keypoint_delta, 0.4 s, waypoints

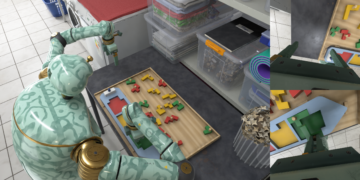R -61 929 527, 0 100 0, 37 0 -93, 11. L -200 844 1035, 0 100 0, 51 0 -86, 110. Base. Camera 1014, -5 74 67, 100 7 0

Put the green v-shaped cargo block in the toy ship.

R499525500504500491496500509 L500500500 B500500500
